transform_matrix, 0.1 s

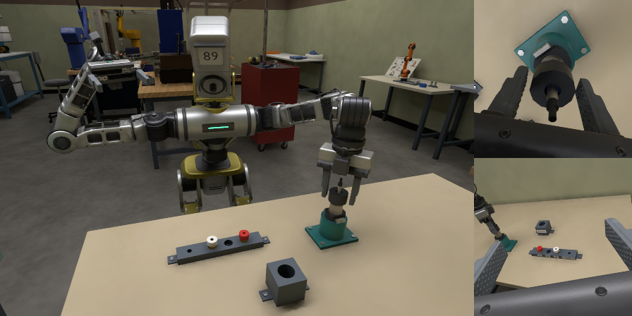R 283 -269 366, 88 41 -22, 42 -91 -3, 110. L 555 223 125, 0 0 -100, 71 70 0, 54. Base. Camera 1049 -140 484, -89 20 -42, 22 98 0
right matrix: 0.211 0.418 0.884 0.283 0.065 -0.908 0.413 -0.269 0.975 -0.030 -0.219 0.366; gripper: 0.110
left matrix: -0.703 0.712 0.000 0.555 0.712 0.703 0.003 0.223 0.003 0.002 -1.000 0.125; gripper: 0.054
base: 0.000 0.000 0.000

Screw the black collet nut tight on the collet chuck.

right matrix: 0.211 0.418 0.884 0.283 0.065 -0.908 0.414 -0.269 0.975 -0.030 -0.219 0.366
left matrix: -0.715 0.699 -0.001 0.555 0.699 0.715 0.003 0.223 0.003 0.002 -1.000 0.125
